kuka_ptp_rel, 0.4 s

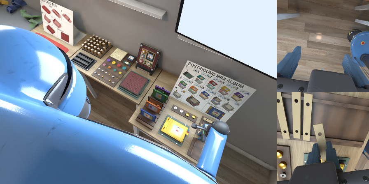R joints -1 -3 93 0 -90 71, 416 -211 70, -1 0 -100, -94 -33 1, 17. L joints 70 27 76 0 -103 -70, 258 698 200, 0 0 -100, 0 -100 0, 94. Torso joints 831. Base. Camera 85 35 938, 40 25 -88, 54 -84 0

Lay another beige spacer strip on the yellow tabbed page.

R: PTP_REL {A1 -6.92, A2 -0.74, A3 3.02, A4 0.04, A5 -2.09, A6 -9.16}
R: GRIP(0.0)
L: PTP_REL {A1 0.00, A2 0.04, A3 -0.08, A4 0.00, A5 0.04, A6 0.00}
